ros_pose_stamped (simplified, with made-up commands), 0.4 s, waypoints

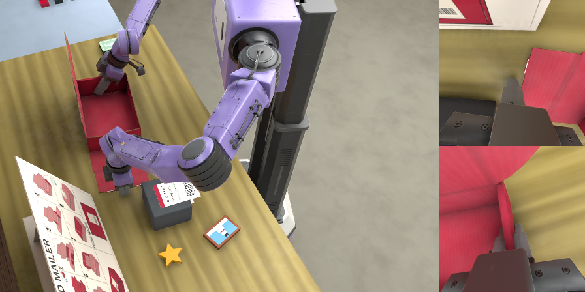R 493 -121 806, 52 9 -85, 17 -99 0, 13. L 414 285 800, -1 0 -100, 16 -99 0, 0. Base. Camera 328 1120 2044, -13 -61 -78, -99 12 7
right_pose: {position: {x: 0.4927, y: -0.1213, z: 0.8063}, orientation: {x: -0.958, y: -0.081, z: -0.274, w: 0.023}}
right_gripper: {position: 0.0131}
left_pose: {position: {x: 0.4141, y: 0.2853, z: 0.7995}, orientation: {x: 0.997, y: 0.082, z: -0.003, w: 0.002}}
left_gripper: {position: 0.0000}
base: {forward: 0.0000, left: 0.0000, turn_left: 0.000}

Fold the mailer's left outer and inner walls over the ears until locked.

right_pose: {position: {x: 0.4937, y: -0.1215, z: 0.7998}, orientation: {x: -0.956, y: -0.078, z: -0.282, w: 0.029}}
right_gripper: {position: 0.0042}
left_pose: {position: {x: 0.4150, y: 0.2849, z: 0.7917}, orientation: {x: 0.997, y: 0.082, z: -0.001, w: 0.001}}
left_gripper: {position: 0.0003}
